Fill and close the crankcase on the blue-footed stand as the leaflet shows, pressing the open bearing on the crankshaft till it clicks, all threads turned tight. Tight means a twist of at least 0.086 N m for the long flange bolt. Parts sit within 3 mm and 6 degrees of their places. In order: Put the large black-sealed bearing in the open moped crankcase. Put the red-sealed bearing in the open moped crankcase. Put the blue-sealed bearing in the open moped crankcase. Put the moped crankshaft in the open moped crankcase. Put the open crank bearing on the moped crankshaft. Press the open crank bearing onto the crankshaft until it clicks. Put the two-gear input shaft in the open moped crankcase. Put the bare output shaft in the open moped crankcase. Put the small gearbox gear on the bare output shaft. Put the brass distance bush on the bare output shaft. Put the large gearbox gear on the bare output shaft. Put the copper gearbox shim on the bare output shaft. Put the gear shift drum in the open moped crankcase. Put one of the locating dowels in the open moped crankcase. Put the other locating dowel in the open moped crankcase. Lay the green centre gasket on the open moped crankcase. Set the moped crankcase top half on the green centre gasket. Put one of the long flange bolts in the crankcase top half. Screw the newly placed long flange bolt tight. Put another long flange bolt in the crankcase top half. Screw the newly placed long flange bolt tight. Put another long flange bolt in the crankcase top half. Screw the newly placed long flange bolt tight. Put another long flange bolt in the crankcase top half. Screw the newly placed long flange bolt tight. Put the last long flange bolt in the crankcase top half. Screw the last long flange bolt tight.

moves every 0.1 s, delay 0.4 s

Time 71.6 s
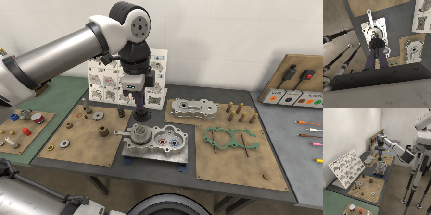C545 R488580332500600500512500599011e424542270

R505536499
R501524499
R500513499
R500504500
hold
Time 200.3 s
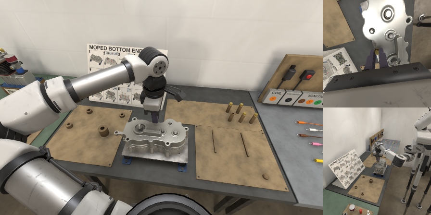C545 R495605341500600500485500401012e425554285

R500502500500558499500e499509502
R500502500500558499500e500501500
R500502500500558499500
R500502501500558499500e499501499
R500502501500557499500
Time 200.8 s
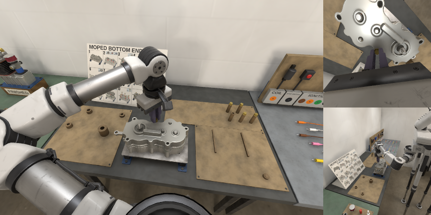C545 R495605341500600500419500442012e424561287

R500502501500557499500e500498499
R500502501500558499500e500498499
R500502501500558499500
R500502501500558499500e500500500
R500501501500558499500e500500500
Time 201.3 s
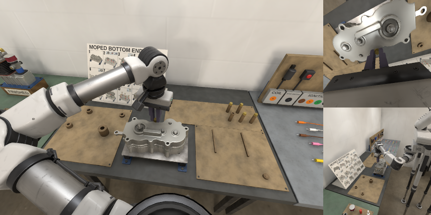C545 R495605341500600500407500537012e424562287

R500501501501558499500e500503500
R500501501500557499500e499501499
R500501501500557499500e500503501
R501501501500558499500e500499500
R501501501500558499500e500499500
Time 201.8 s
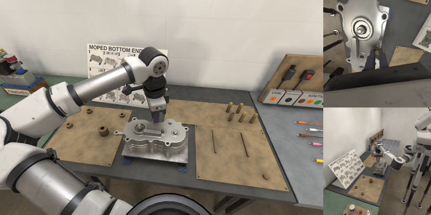C545 R495605341500600499483500599012e424561287

R501501501500558499500
R500501501500558499500e500498499
R501501501500557499500e500497499
R501500501501557499500e500501500
R501500501500556499500e500499500
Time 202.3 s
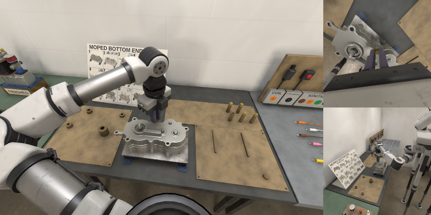C545 R495605341500600500574500567012e424561287

R501500501500547499500
R501500501500535499510
R501500501500520499509
hold
hold
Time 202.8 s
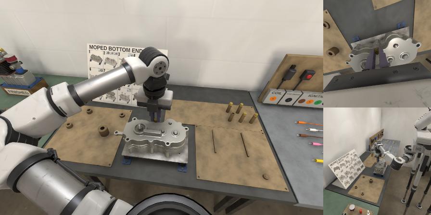C545 R495605341500600499597500474012e424561287

hold
hold
R499500500500496500500
R499500500500477500500e500488495
R500500500500456500500
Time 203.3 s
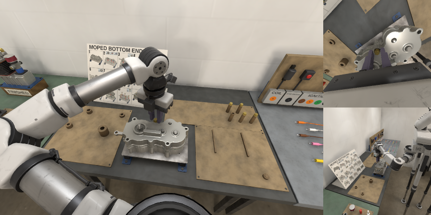C545 R495606341500600499588500452021e424563288

R500500499500444501500
R500500500500441501500
R500500500500441501500
R500500500500441500500
R500500500500441500500
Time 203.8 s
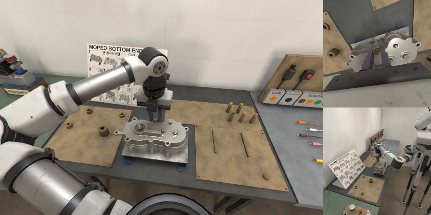C545 R495606341500600500600500491021e424559286

R500500500500441500500e501491496
R500500500500441500500e501495498
R500500500500441500500e499504500
R500500500500441501500e500498499
R500500500500441501500e500500500
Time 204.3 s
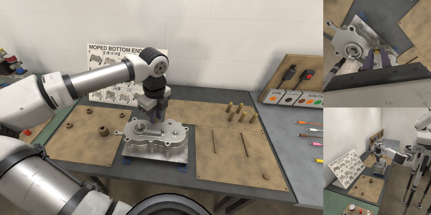C545 R495606341500600500558500581021e426549283

R500499500500441500500e501497499
R500500500500441500500e499502500
R500500500500441500500e500500500
R500500500499441501500e500502502
R500500500499441501500e500500500
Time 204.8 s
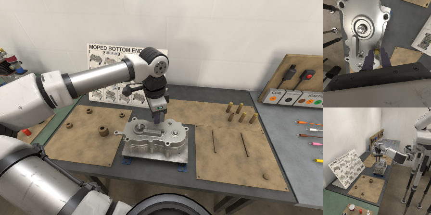C545 R495605341500600500459500591021e426547283

R500500500500441501500e499502500
R500500500500441501500e499500499
R500500500500441500500e499502500
R500500500500441500500e500500499
R500500500500441501500e500496498
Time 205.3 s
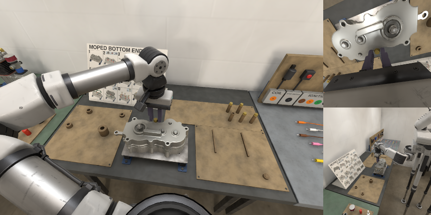C545 R495605341500600499400500510021e426548283

R500500500500441501500e501498500
R500500500500443501500
R500500500500452500500e500500500
R500499500500464500500e498507502
R500500500499480500500
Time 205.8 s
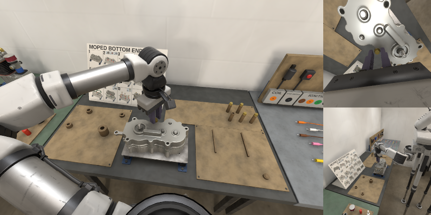C545 R495605341500600500442500419021e426548283

hold
R500500500500499500500
R500500500500500500479
hold
hold
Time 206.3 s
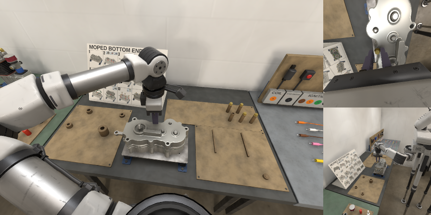C545 R495605341500600499502499400021e426548283

hold
hold
hold
hold
R500500501501500500500
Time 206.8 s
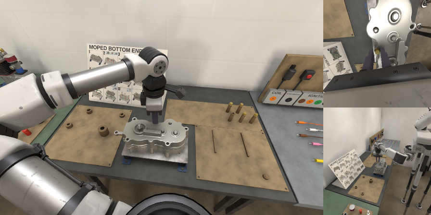C545 R495605341500600499502499400013e426548283

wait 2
R500500501501523500500
R500500501501546499500
R500500501501558499500e495526507
R500500501500559499500
R500500501500559499500
R500500501501559499500
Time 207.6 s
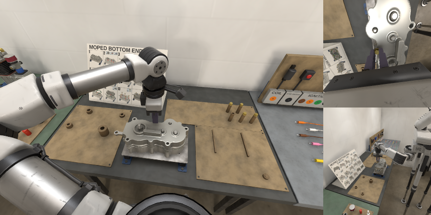C545 R495605341500600499492499400012e426549283

R500500501501559499500e500509503
R500500501501559499500e500502500
R500500501500558499500
R500500501500558499500e500501500
R500500501500559499500e499500499
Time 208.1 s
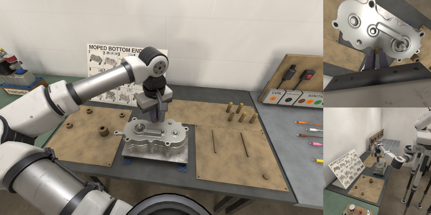C545 R495605341500600499410500456012e424560287

R500500501501559499500e499502499
R500500501500559499500e499500499
R500500501500558499500
R500500501500558499500e499500499
R500500501500559499500e500500500
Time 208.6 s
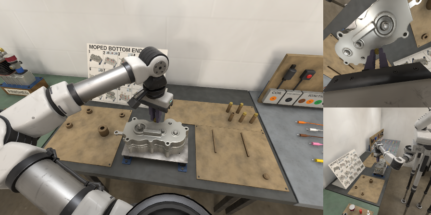C545 R495605341500600499417500555012e424561287

R500500501500559499500e500500500
R500500501500559499500e500495498
R500500501500558499500
R500500501501558499500e499500498
R500500501500559499500e499500499
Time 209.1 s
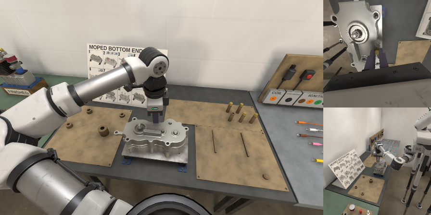C545 R495606341500600499505501600012e424562287

R500500501500559499500
R500500501500559499500e500500500
R500500501500557499500e500498499
R500500501501547499500
R500500501501535499510
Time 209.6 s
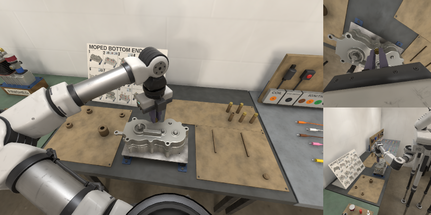C545 R495605341500600499589500546012e424561287

R500500501500520499509
hold
hold
hold
hold
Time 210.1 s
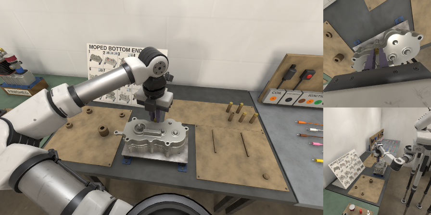C545 R495605341500600500592500461012e424563288

R500500500501496500500
R500500500500477500500
R500500500500455500500
R500500500500443501500
R500500499500441501500e502476493
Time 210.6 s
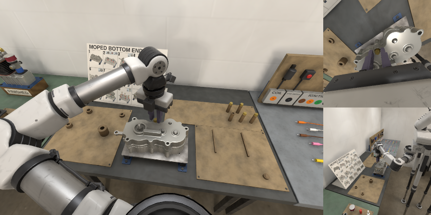C545 R495605341500600499589499454021e424564288

R500500500499441500500
R500500500500441500500
R500500500500441500500
R500500500500441501500
R500500500499441500500e501493497
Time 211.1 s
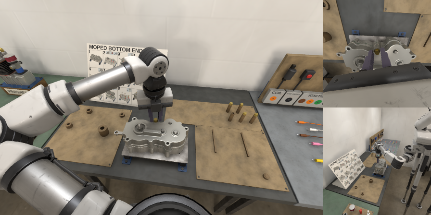C545 R495606341500600500597500525021e424557286

R500500500500441500500
R500500500500441500500e499503500
R500499500500441501500e500499500
R500500500500442500500e499505501
R499500500500441501500e501497499
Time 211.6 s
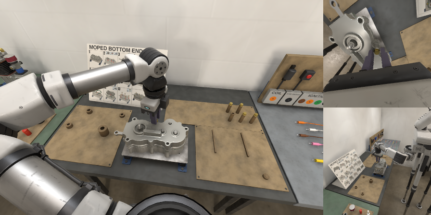C545 R495606341500600500527500596021e426548283

R500500500500441501500e499503501
R500500500500441501500e500499500
R500500500500441500500e499505501
R500500500500441500500e500498499
R500500500500441500500e500499499
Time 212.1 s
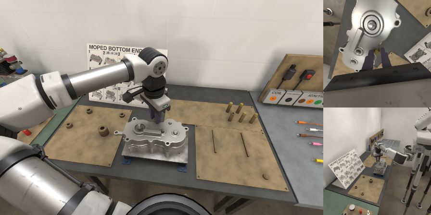C545 R495606341500600500430500572021e426547283

R500500500500441501500e501497500
R500500500499441501500e500501501
R500500500499441500500e500500500
R500500500500441500500e499503500
R500500500500443501500e500501501
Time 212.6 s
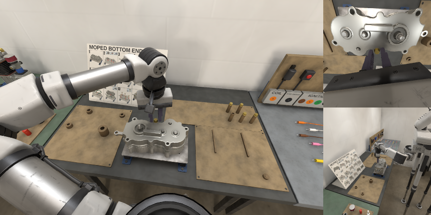C545 R495606341500600500403500476021e426548283

R500500500500452501500
R500500500500464500500
R500500500500480500500
hold
hold
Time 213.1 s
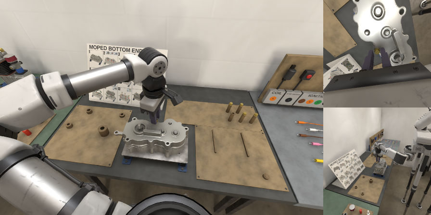C545 R495606341500600500472500404021e426548283

R500500500500500500479
hold
hold
hold
hold
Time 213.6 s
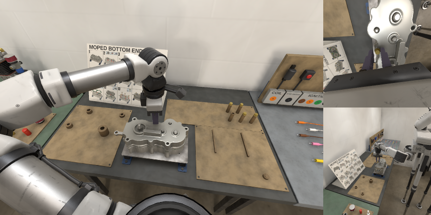C545 R495606341500600500505500400021e427545282

hold
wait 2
R500500501500523500500
R500500501500546500500e495521507
R500500501500558499500
R500500501501559499500
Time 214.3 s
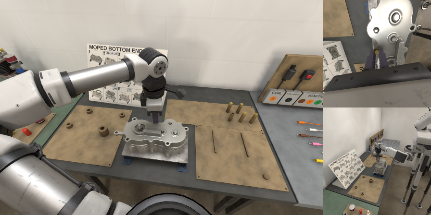C545 R495606341500600500505500400012e427545282

R500500501501559499500
R500500501501560499500
R500500501500559499500
R500500501500559499500
R500500501501559499500e499504500
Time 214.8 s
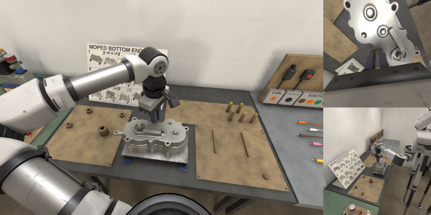C545 R495606341500600499438500421012e425553285

R500500501501559499500
R500500501500559499500e500500500
R500500501500559499500e500500500
R500500501500558499500
R500500501500558499500e499500499
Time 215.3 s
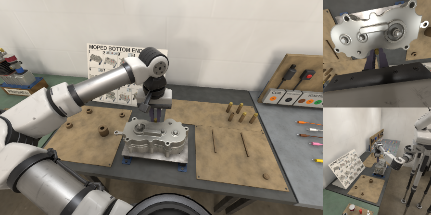C545 R495606341500600499401500515012e424561287

R500500501500559499500e500501500
R500500501501559499500e500502500
R500500501500559499500e499497498
R500500501500559499500
R500500501500559499500e500501500
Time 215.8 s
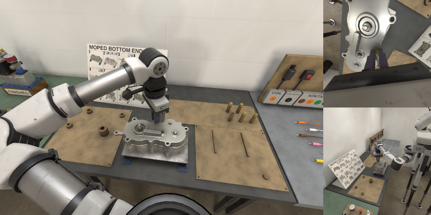C545 R495606341500600499462501593012e424562287

R500500501500559499500e500498499
R500500501500558499500e499500499
R500500501500558499500e499497498
R500500501501559499500
R500500501501557499500e500508502
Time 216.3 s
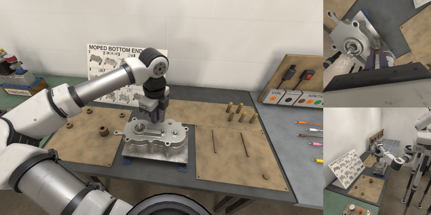C545 R495606341500600499561501579012e424563288

R500500501500548499500
R500500501500536499510
R500500501501520499509
hold
R500500501500501500500
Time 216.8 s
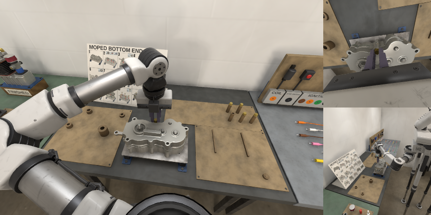C545 R495606341500600500599500488012e424564288

R501500500500496500500e500492498
R500500499500477500500e501474492
R500500499500455500500
R499500500500443501500e503471491
R500500500499441500500
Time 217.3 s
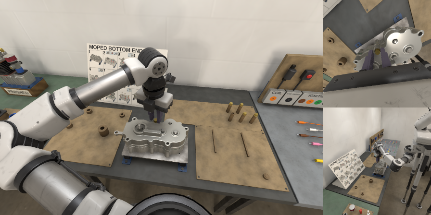C545 R495606341500600500590500456021e424566288

R500500500500441500500e502486495
R500499500500441500500
R500500500500441501500
R500500500500441500500e504484495
R500500500500441500500e502492497
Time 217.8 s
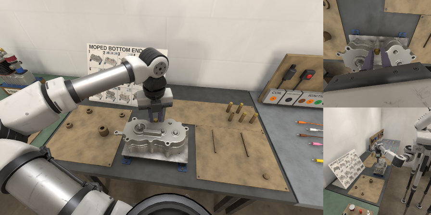C545 R495606341500600500596500526021e425553285

R500500500500441500500e500501500
R500500500499441501500e500500501
R500500500499441500500e499503501
R500500500500441501500e500500500
R500500500500441501500e499503501
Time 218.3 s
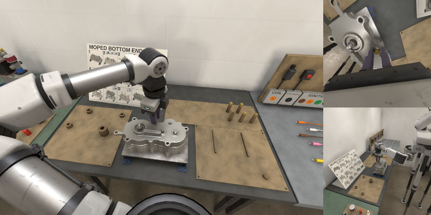C545 R495606341500600500525500597021e426547282

R500500500500441501500e500500500
R500500500500441500500e499503500
R500500500500441500500
R500500500500441501500e500500500
R500500500500441501500e501498500
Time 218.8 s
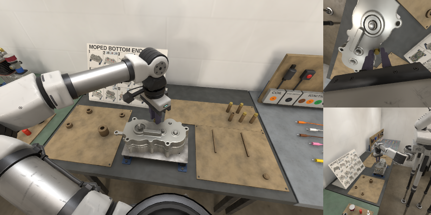C545 R495606341500600499429500571021e426548283

R500500500500442500500e499506502
R500500500500441501500e500498500
R500500500500441501500e499504502
R500500500499441501500e501497500
R500500500500443500500e500499499
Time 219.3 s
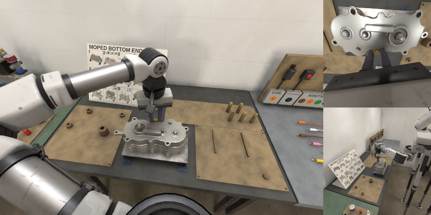C545 R495606341500600500403500474021e426547283

R500500500500452500500e500501500
R500500500500464500500
R500500500500480500500
hold
R500500500500499500500
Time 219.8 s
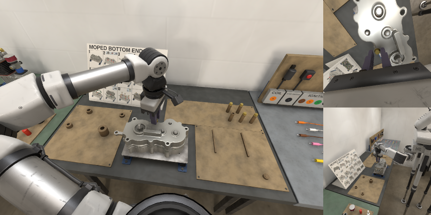C545 R495606341500600500473500404021e426547283

R500500500500500500479
hold
R500500500
hold
hold
hold
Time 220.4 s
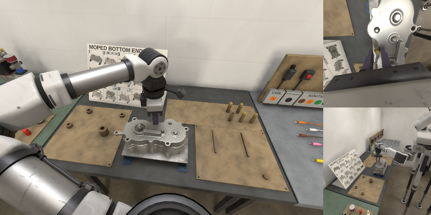C545 R495606341500600500507500400021e426546282

hold
hold
R500500501500522500500e498512505
R500500501500543500500
R500500501500554500500
R500500501500555499500
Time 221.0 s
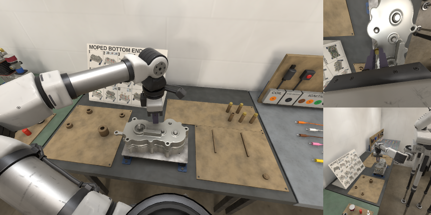C545 R495606341500600500506500400012e426546282

R500500501500555499500
R500500501500555499500
R500500501501555499500e498522506
R500500501501555499500
R500500501501555499500e500502500
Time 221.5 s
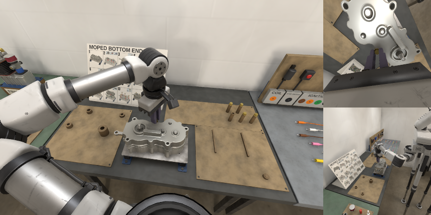C545 R495606341500600499435500424012e425554285

R500500501500555499500
R500500501500555499500e500503501
R500500501500555499500e499500499
R500500501501555499500
R500500501501555499500e500499499
